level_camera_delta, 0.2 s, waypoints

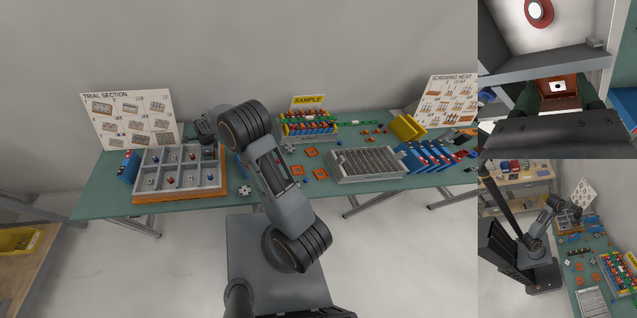R -147 652 479, -1 100 0, -10 0 100, 60. Base. Head -5 56. Camera 718, 0 83 56, 100 0 0

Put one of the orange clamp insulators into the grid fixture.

R500505500500500500491 B500500500 E500499
